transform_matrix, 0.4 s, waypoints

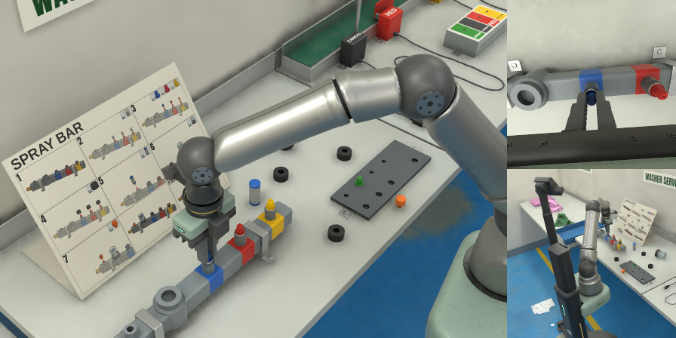R 524 337 106, 0 0 -100, -20 -98 0, 12. Base. Camera 47 1017 1047, 36 -65 -67, -87 -49 0
matrix: 0.979 -0.204 0.001 0.524 -0.204 -0.979 -0.002 0.337 0.001 0.002 -1.000 0.106; gripper: 0.012
base: 0.000 0.000 0.000

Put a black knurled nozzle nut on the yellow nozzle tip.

matrix: 0.979 -0.204 0.002 0.524 -0.204 -0.979 -0.002 0.337 0.002 0.001 -1.000 0.106; gripper: 0.039
